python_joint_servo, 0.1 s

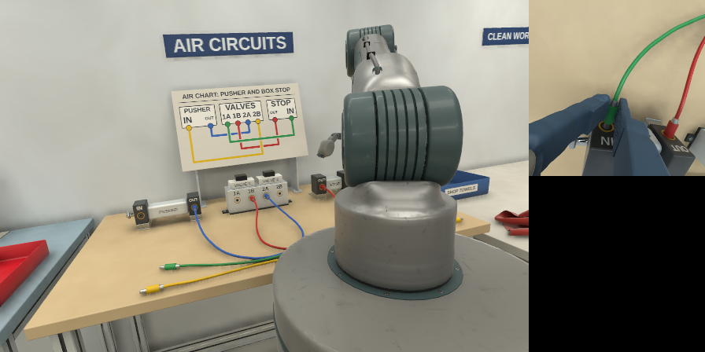R joints 17 62 61 9 62 -34, 705 -175 914, -4 16 -99, -20 97 16, 12. Torso joints 247. Base. Camera -332 178 1230, 97 -3 -24, -5 -100 -8
arm.servo_j([0.302, 1.078, 1.063, 0.158, 1.084, -0.591])
arm.gripper.move(0.012)
torso.move(0.247)
base.move(0.000, 0.000, 0.000)

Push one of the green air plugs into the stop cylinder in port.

arm.servo_j([0.296, 1.101, 1.014, 0.158, 1.105, -0.585])
arm.gripper.move(0.000)
